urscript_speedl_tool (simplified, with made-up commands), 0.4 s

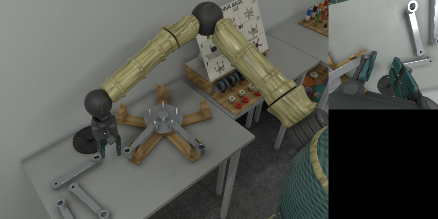R -237 890 690, 0 100 -1, -99 -1 -16, 44. Camera 1033, -3 71 70, 100 4 0

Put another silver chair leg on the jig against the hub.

speedl(in_tool([0.141, 0.205, 0.016, 0.02, -0.02, -1.05]), a=5)
rq_move(156)
